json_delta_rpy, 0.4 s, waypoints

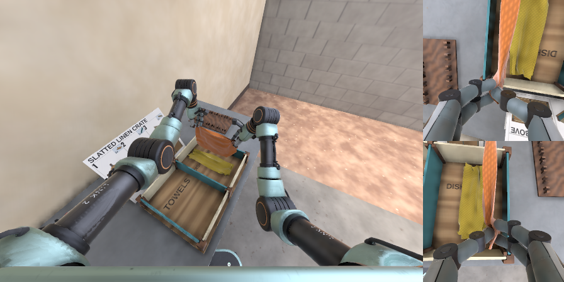R 603 -116 203, 29 34 -89, 89 -44 12, 0, tips 0 -7 143, 12 8 145, -12 8 145. L 712 72 220, 16 -13 -98, -87 46 -20, 0, tips 0 5 142, 12 -5 144, -12 -6 145. Base. Head 0 48. Camera 131 0 732, 67 0 -74, 0 -100 0

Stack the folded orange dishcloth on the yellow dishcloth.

{"right": {"position": {"x": -73.8, "y": 42.6, "z": -84.4}, "rotation": {"roll": 13.0, "pitch": 24.1, "yaw": -1.4}, "thumb": {"thumb_x": 0.0, "thumb_y": 21.7, "thumb_z": -14.0}, "index": {"index_x": 0.0, "index_y": -19.5, "index_z": -10.1}, "middle": {"middle_x": 0.0, "middle_y": -18.3, "middle_z": -9.3}}, "left": {"position": {"x": -76.3, "y": 45.1, "z": -86.5}, "rotation": {"roll": 4.4, "pitch": 9.2, "yaw": -1.9}, "thumb": {"thumb_x": 0.0, "thumb_y": -21.1, "thumb_z": -13.5}, "index": {"index_x": 0.0, "index_y": 15.9, "index_z": -8.5}, "middle": {"middle_x": 0.0, "middle_y": 18.1, "middle_z": -9.1}}, "base": {"forward": -0.1, "left": -0.1, "turn_left": 0.0}}
